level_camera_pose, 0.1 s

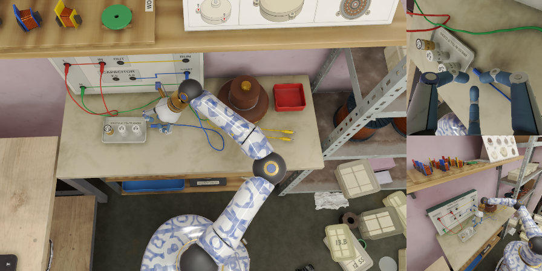R -177 1087 479, -53 85 -2, 85 53 3, 22, tips 0 -19 133, 16 9 132, -16 10 133. Base. Camera 1129, 0 93 36, 100 1 0
R456772370447585498585553503022t500500500i500500500m500500500 B500500500

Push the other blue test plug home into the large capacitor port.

R455778370446584499584554504021
